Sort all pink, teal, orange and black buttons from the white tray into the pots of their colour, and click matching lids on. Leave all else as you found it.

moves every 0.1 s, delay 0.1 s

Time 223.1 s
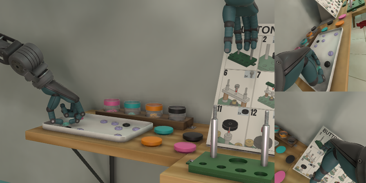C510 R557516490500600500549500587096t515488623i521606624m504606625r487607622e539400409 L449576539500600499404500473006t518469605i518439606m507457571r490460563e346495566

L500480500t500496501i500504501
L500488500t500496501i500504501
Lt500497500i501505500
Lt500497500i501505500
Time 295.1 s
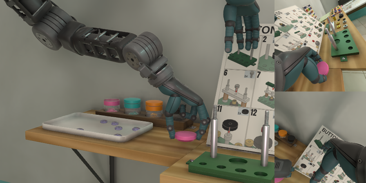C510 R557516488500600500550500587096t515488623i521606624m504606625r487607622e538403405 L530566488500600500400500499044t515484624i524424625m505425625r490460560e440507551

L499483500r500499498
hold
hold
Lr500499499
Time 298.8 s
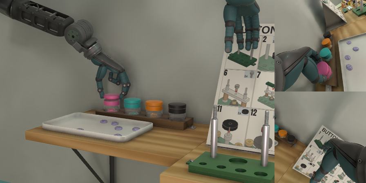C510 R557516488500600500550500587096t515488623i521606624m504606625r487607622e539403405 L480560573500600500400500499044t514484624i524424625m506425625r490457556e375478595

L500506500
L500505500
hold
hold
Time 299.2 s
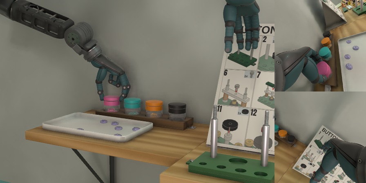C510 R557516488500600500550500587096t515488623i521606624m504606625r487607622e539403405 L480562573500600500400500499044t514484624i524424625m506425625r490457556e375479594

hold
L499501500
L499499500t505457485
L500496500
L500493500
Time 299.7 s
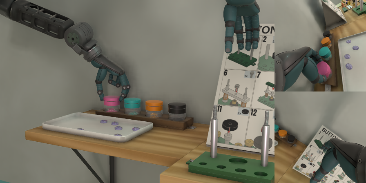C510 R557516488500600500550500587096t515488623i521606624m504606625r487607622e539403405 L480562573500600500400500499044t514484624i524424625m506425625r490457556e375479594

L500493500
L500497500
hold
hold
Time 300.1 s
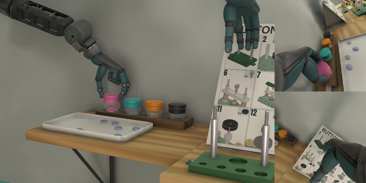C510 R557516488500600500550500587096t515488623i521606624m504606625r487607622e538403405 L480560573500600500400500499044t515484624i524424625m506425625r490457556e374478595

L500503500
L500506500
L500506500
L500504500t504467491i497517497m500516495
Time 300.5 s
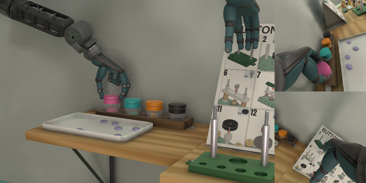C510 R557516488500600500550500587096t515488623i521606624m504606625r487607622e539403405 L480560573500600500400500499044t515484624i524424625m506425625r490457556e375478594

Lt501488498i499506499m500506498
L500500500t500501500i500499500m500499500
Lt499503500i500497500m500497500
Lt500504500i500495500m500495500
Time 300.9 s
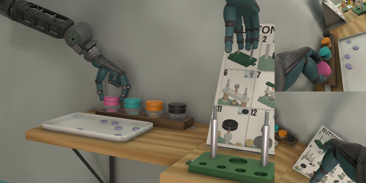C510 R557516488500600500550500587096t515488623i521606624m504606625r487607622e539403405 L480562573500600500400500499047t515485624i524423625m506424625r490457556e375479594

Lt500514499i500485500m500485500r500502504
Lt500511500i500488500m500488500r500503506
Lt500506500i500494500m500493500r500503507
Lr500501506
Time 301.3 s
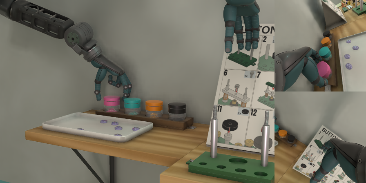C510 R557516488500600500550500587096t515488623i521606624m504606625r487607622e539403405 L480562573499600500400499499066t515494624i524413626m506414626r490458558e375479594

Lt500498500
hold
Lr500500501
hold
L500498500
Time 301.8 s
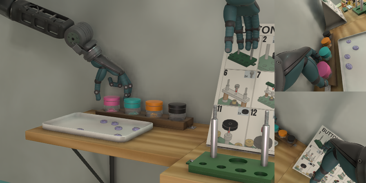C510 R557516488500600500550500587096t515488623i521606624m504606625r487607622e539403405 L480562573500600500400500499071t515496624i524410626m506410625r490460565e375479594

L499489498
L497479496
L491471488
L484469478
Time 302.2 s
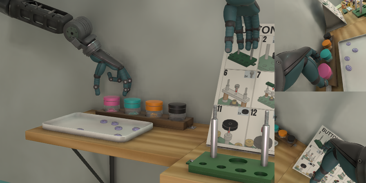C510 R557516488500600500550500587096t515488623i521606624m504606625r487607622e538403405 L479556572500600501400500499071t515496624i524410626m506410625r490460566e373477595

L478471471
L477476469
L481483474
L487489481
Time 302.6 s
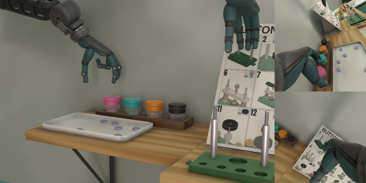C510 R557516488500600500550500587096t515488623i521606624m504606625r487607622e539403405 L471545560500600500400500499070t515496624i524410626m506410625r490460566e366473594

L494495491
hold
L500500500
hold
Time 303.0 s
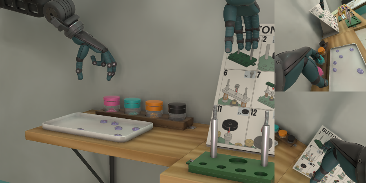C510 R557516488500600500550500587096t515488623i521606624m504606625r487607622e539403405 L468543557500600500400500499070t515496624i524410626m506410625r490460566e364472593

hold
hold
hold
hold
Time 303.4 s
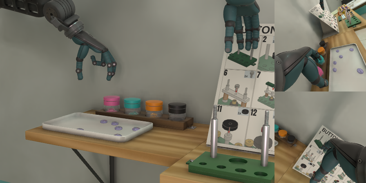C510 R557516488500600500550500587096t515488623i521606624m504606625r487607622e539403405 L468543557500600500400500499070t515496624i524410626m506410625r490460566e364472593

hold
hold
hold
hold
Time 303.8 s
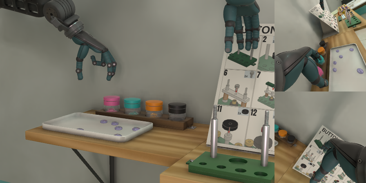C510 R557516488500600500550500587096t515488623i521606624m504606625r487607622e539403405 L468543557500600500400500499070t515496624i524410626m506410625r490460566e364472593

done
